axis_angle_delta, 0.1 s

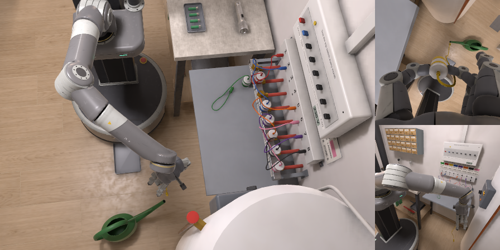R 681 260 87, 1 16 -99, 46 -87 -14, 32, tips 0 -27 157, 30 98 176, 0 29 160, -30 102 174. Base. Camera 955 191 1597, -30 9 -95, 11 99 6

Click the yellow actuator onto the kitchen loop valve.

position: 0.0 0.0 0.0; gripper: 1.8; thumb: 0.0 2.0 -0.9; index: 0.0 0.0 0.0; middle: 0.0 -3.4 -2.0; ring: 0.0 0.6 -0.4
base: 0.0 0.0 0.0
